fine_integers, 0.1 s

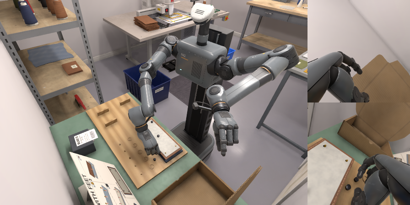R 636 184 51, 0 2 -100, 17 98 2, 10, tips 17 28 108, 26 66 109, 6 44 75, -13 40 67. L 578 495 344, 47 51 -72, -49 -53 -70, 29, tips 17 -15 124, 26 -78 125, 6 -44 75, -13 -40 67. Base. Camera 997 610 884, -50 -56 -66, -74 67 -1
63595,18371,5107,2729,31291,312,1049,1738,2752,10785,2564,6550,10915,560,4351,7486,-1306,3983,6692,57799,49491,34360,-22351,8749,-3497,2914,1653,-1508,12368,2634,-7783,12526,560,-4362,7517,-1309,-4011,6676,0,0,0

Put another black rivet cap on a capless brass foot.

63366,18511,3960,2714,31210,316,1081,1745,2743,10787,2586,6585,10965,560,4353,7497,-1310,3982,6702,57817,49519,34332,-22356,8750,-3499,2939,1659,-1486,12368,2659,-7784,12525,560,-4371,7529,-1311,-4011,6686,-1,2,1
